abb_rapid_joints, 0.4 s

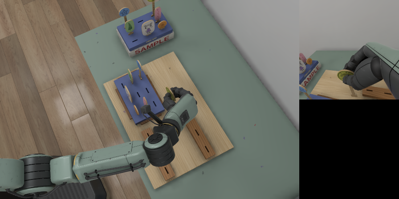R joints 18 25 76 49 -70 -3, 743 3 994, 7 71 -70, 100 -6 4, 1, tips 19 45 149, 30 64 150, 8 66 149, -13 50 71. Torso joints 741. Camera 543 -293 1846, 14 35 -93, 88 -47 -4
MoveAbsJ [17.6,25.3,76.4,48.8,-69.7,-2.8], vmax, fine, tool0;
g_MoveTo 0.5;
Set_thumb [19.4,45.3,148.6];
Set_index [30.5,63.8,150.4];
Set_middle [8.3,66.0,149.5];
Set_ring [-13.2,50.2,71.5];
Set_torso [741.1];

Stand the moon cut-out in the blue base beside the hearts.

MoveAbsJ [14.1,18.1,85.8,46.9,-68.9,1.4], vmax, fine, tool0;
g_MoveTo 0.1;
Set_thumb [19.7,51.1,146.7];
Set_index [30.1,61.4,149.3];
Set_middle [8.1,63.9,149.1];
Set_ring [-13.1,49.4,72.1];
